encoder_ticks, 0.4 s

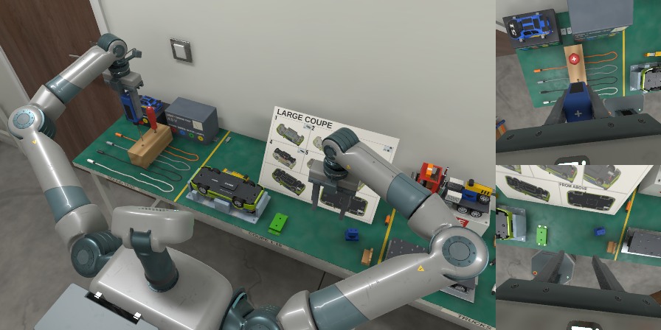R joints 126 50 -100 116 -61 96 -114, 483 -252 978, 0 0 -100, 0 -100 0, 70. L joints 135 58 -116 80 110 -107 19, 573 514 1031, 0 0 -100, 0 -100 0, 42. Torso joints 499. Base. Camera -214 -372 1880, 61 33 -72, 44 -90 -4
3485,2614,908,3370,1349,3136,747,70,3587,2710,724,2953,3299,834,2264,42,499,0,0,2048

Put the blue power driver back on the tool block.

3486,2614,908,3370,1349,3137,747,70,3558,2751,716,3023,3279,882,2290,32,499,0,0,2048
